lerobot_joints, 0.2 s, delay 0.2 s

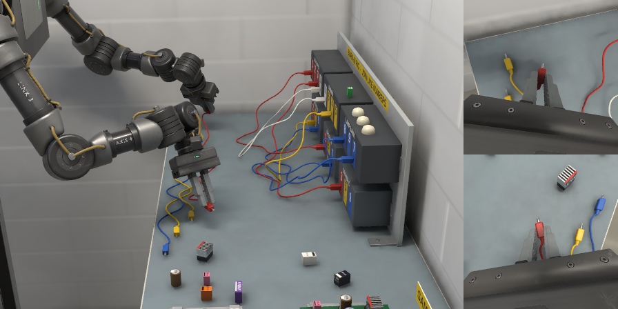R joints 24 16 -28 89 -40 -103 123, 548 -287 74, 26 -48 -84, -88 -47 0, 13. L joints 26 26 -37 87 -5 -93 92, 579 361 74, 31 49 -81, 85 -52 0, 13. Torso joints 930. Base. Camera 521 -1676 813, 6 91 -41, 100 -7 -2
{"right_j1.pos": 24.3, "right_j2.pos": 16.0, "right_j3.pos": -28.4, "right_j4.pos": 88.7, "right_j5.pos": -39.7, "right_j6.pos": -103.4, "right_j7.pos": 123.0, "right_grip.pos": 12, "left_j1.pos": 25.7, "left_j2.pos": 26.0, "left_j3.pos": -37.2, "left_j4.pos": 87.1, "left_j5.pos": -4.7, "left_j6.pos": -93.0, "left_j7.pos": 92.4, "left_grip.pos": 12, "t1.pos": 930.2, "forward.pos": 0.0, "left.pos": 0.0, "turn_left.pos": 0.0}

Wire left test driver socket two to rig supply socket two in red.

{"right_j1.pos": 21.2, "right_j2.pos": 17.9, "right_j3.pos": -23.3, "right_j4.pos": 103.1, "right_j5.pos": -47.6, "right_j6.pos": -105.9, "right_j7.pos": 112.8, "right_grip.pos": 0, "left_j1.pos": 20.6, "left_j2.pos": 26.2, "left_j3.pos": -26.6, "left_j4.pos": 102.8, "left_j5.pos": -11.3, "left_j6.pos": -95.2, "left_j7.pos": 76.7, "left_grip.pos": 0, "t1.pos": 930.2, "forward.pos": 0.0, "left.pos": 0.0, "turn_left.pos": 0.0}
